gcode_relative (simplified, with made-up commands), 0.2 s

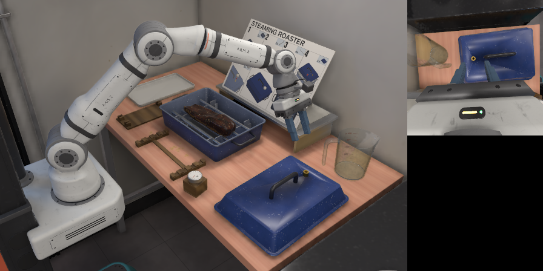R 642 -375 1073, 3 -46 -89, -100 -2 -2, 44. Base. Camera -194 -1014 1781, 49 66 -57, 80 -60 -2

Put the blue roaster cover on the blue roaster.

G91 G1 X-14.6 Y-3.8 Z2.8 A2.5 B0.0 C-8.1 S43.8
